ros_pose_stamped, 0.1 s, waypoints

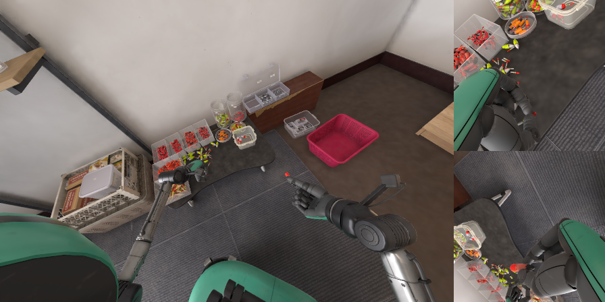R 496 25 243, 41 90 -15, 6 -19 -98, 0, tips 15 38 124, 16 57 125, 6 45 63, -10 42 56, -22 41 51. L 486 380 67, 0 -23 -97, -94 -34 8, 0, tips 18 -38 106, 19 -52 108, 7 -45 63, -10 -41 57, -22 -41 52. Camera 295 39 712, 44 38 -82, 37 -90 -22
right_pose: {position: {x: 0.4959, y: 0.0245, z: 0.2431}, orientation: {x: -0.750, y: 0.111, z: -0.184, w: 0.626}}
right_gripper: {position: 0.0000}
right_thumb: {thumb_x: 0.0151, thumb_y: 0.0375, thumb_z: 0.1242}
right_index: {index_x: 0.0159, index_y: 0.0574, index_z: 0.1252}
right_middle: {middle_x: 0.0064, middle_y: 0.0454, middle_z: 0.0626}
right_ring: {ring_x: -0.0098, ring_y: 0.0423, ring_z: 0.0561}
right_little: {little_x: -0.0217, little_y: 0.0413, little_z: 0.0509}
left_pose: {position: {x: 0.4855, y: 0.3802, z: 0.0665}, orientation: {x: 0.816, y: -0.567, z: 0.066, w: 0.097}}
left_gripper: {position: 0.0000}
left_thumb: {thumb_x: 0.0177, thumb_y: -0.0379, thumb_z: 0.1062}
left_index: {index_x: 0.0191, index_y: -0.0518, index_z: 0.1076}
left_middle: {middle_x: 0.0068, middle_y: -0.0447, middle_z: 0.0630}
left_ring: {ring_x: -0.0099, ring_y: -0.0415, ring_z: 0.0565}
left_little: {little_x: -0.0216, little_y: -0.0411, little_z: 0.0515}

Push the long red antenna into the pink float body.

right_pose: {position: {x: 0.4959, y: 0.0246, z: 0.2431}, orientation: {x: -0.754, y: 0.112, z: -0.182, w: 0.621}}
right_gripper: {position: 0.0001}
right_thumb: {thumb_x: 0.0159, thumb_y: 0.0489, thumb_z: 0.1207}
right_index: {index_x: 0.0178, index_y: 0.0470, index_z: 0.1217}
right_middle: {middle_x: 0.0064, middle_y: 0.0455, middle_z: 0.0626}
right_ring: {ring_x: -0.0099, ring_y: 0.0425, ring_z: 0.0559}
right_little: {little_x: -0.0214, little_y: 0.0414, little_z: 0.0509}
left_pose: {position: {x: 0.4934, y: 0.3465, z: 0.0956}, orientation: {x: 0.862, y: -0.464, z: 0.100, w: 0.176}}
left_gripper: {position: 0.0006}
left_thumb: {thumb_x: 0.0185, thumb_y: -0.0421, thumb_z: 0.1039}
left_index: {index_x: 0.0203, index_y: -0.0462, index_z: 0.1043}
left_middle: {middle_x: 0.0068, middle_y: -0.0450, middle_z: 0.0629}
left_ring: {ring_x: -0.0099, ring_y: -0.0435, ring_z: 0.0555}
left_little: {little_x: -0.0212, little_y: -0.0413, little_z: 0.0512}
